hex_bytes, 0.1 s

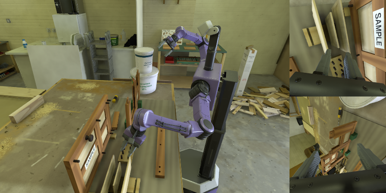R 149 407 1427, -69 67 -27, 63 74 23, 94. L -88 654 584, -41 91 -8, -81 -33 48, 35. Base. Camera 866, 0 51 86, 100 0 0

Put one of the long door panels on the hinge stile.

8008008008008008000008277D584A8B37FE76CA19800800800
